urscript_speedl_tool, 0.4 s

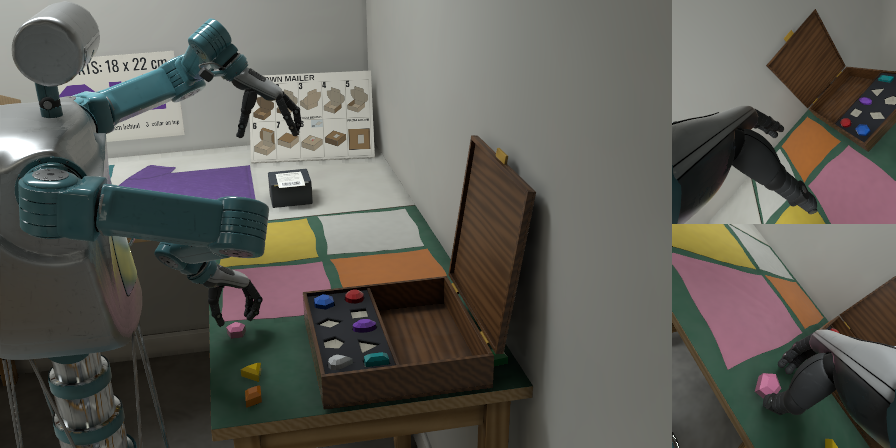R -256 855 1456, 0 100 0, 89 0 46, 46, tips 15 17 125, 21 77 126, 4 77 125. L -169 503 1626, 0 100 0, -100 0 0, 96, tips 15 12 123, 21 -106 124, 4 -106 125. Base. Camera 899, -2 41 91, 100 5 0

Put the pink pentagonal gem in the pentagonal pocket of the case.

speedl(in_tool([0.000, -0.002, 0.035, 0.00, 0.00, 0.00]), a=5) # right
rq_move(134) # right
set_thumb([0.000, 0.000, 0.000]) # right
set_index([0.000, 0.000, 0.000]) # right
set_middle([0.000, 0.000, 0.000]) # right
speedl(in_tool([0.000, 0.000, 0.000, 0.00, 0.00, 0.00]), a=5) # left
rq_move(0) # left
set_thumb([0.000, 0.000, 0.000]) # left
set_index([0.000, 0.000, 0.000]) # left
set_middle([0.000, 0.000, 0.000]) # left
set_base([0.000, 0.000, 0.000])
